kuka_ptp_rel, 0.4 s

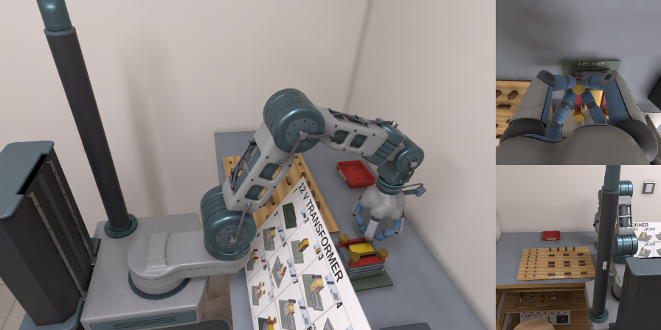R joints 1 -6 21 98 0 61 137, 620 27 98, 0 0 -100, -67 -74 0, 19, tips 0 -18 156, 19 0 156, 0 19 157, -19 0 157. Torso joints 577. Base. Camera 185 -508 764, 13 79 -60, 99 -15 2

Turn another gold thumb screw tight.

PTP_REL {A1 -3.08, A2 4.50, A3 0.03, A4 -0.07, A5 -0.16, A6 0.06, A7 21.07}
GRIP(3.9)
